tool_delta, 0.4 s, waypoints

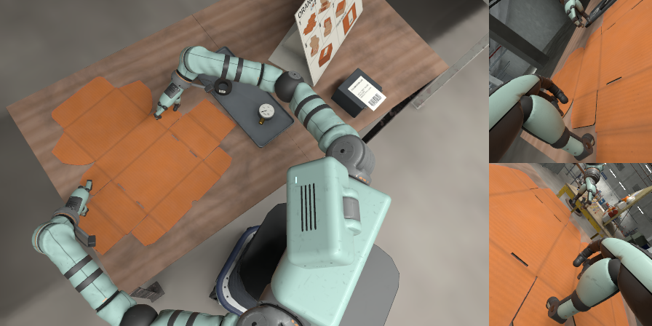R -115 1123 567, -15 98 -15, -70 -21 -69, 33, tips 14 8 101, 13 69 92, 5 37 63. L -316 1121 284, -1 97 26, -15 25 -96, 32, tips 14 -8 102, 13 -69 92, 5 -37 63. Base. Camera 1179, 11 93 34, 99 -12 0

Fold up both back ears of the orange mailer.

R495479515500499503497t499501490i500498498m500500500 L480477527504493493498t499499490i500502498m500500500 B500500500
